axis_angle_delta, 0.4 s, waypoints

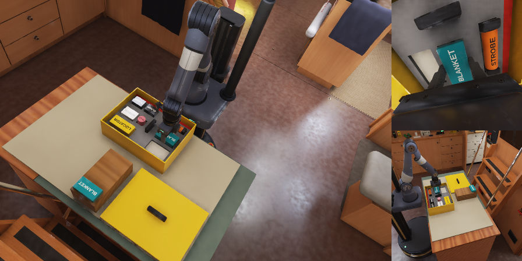R 344 50 107, -1 0 -100, -100 0 1, 54. Base. Camera 985 354 1191, -56 -16 -81, -52 83 19

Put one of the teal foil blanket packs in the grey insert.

position: 0.0 0.0 -0.7; rotation: 0.54 -0.84 -0.05 0.1; gripper: 4.8
base: 0.0 0.0 0.0
